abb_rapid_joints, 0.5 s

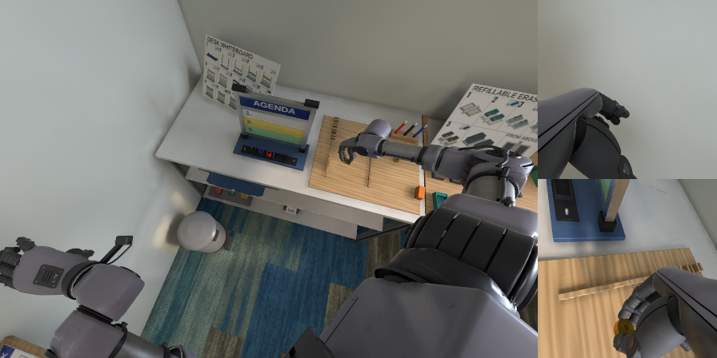R joints -33 65 92 58 -44 25, 271 -604 72, -36 14 -92, 88 -29 -39, 17, tips 15 31 124, 22 62 125, 5 63 125, -12 43 55, -28 40 51. L joints 9 4 132 149 66 -149, 560 273 397, 64 29 -71, -56 -45 -69, 96, tips 15 12 123, 26 -105 124, 5 -106 125, -16 -106 122, -40 -102 103. Torso joints 579. Base. Camera 202 -42 869, 29 -28 -92, -70 -71 0
T_ROB_R: MoveAbsJ [-33.5,65.2,92.0,57.9,-43.9,25.0], vmax, fine, tool0;
T_ROB_R: g_MoveTo 16.8;
T_ROB_R: Set_thumb [14.5,30.9,123.7];
T_ROB_R: Set_index [21.8,62.5,125.3];
T_ROB_R: Set_middle [5.0,62.9,125.4];
T_ROB_R: Set_ring [-11.8,42.8,55.4];
T_ROB_R: Set_little [-27.7,40.0,50.6];
T_ROB_L: MoveAbsJ [8.7,4.3,131.8,148.7,66.2,-149.2], vmax, fine, tool0;
T_ROB_L: g_MoveTo 96.0;
T_ROB_L: Set_thumb [15.0,12.0,123.1];
T_ROB_L: Set_index [25.9,-105.4,124.4];
T_ROB_L: Set_middle [5.0,-106.2,125.3];
T_ROB_L: Set_ring [-16.1,-106.3,121.7];
T_ROB_L: Set_little [-39.7,-102.0,103.2];
Set_torso [579.0];
Set_base [0.0,0.0,0.0];

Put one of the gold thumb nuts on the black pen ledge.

T_ROB_R: MoveAbsJ [-22.1,49.9,102.3,48.9,-50.1,-1.7], vmax, fine, tool0;
T_ROB_R: g_MoveTo 1.7;
T_ROB_R: Set_thumb [19.3,62.6,109.2];
T_ROB_R: Set_index [20.8,45.4,118.3];
T_ROB_R: Set_middle [5.0,45.5,117.4];
T_ROB_R: Set_ring [-11.7,42.8,55.3];
T_ROB_R: Set_little [-27.4,39.8,50.9];
T_ROB_L: MoveAbsJ [8.8,4.4,131.8,148.8,66.2,-149.1], vmax, fine, tool0;
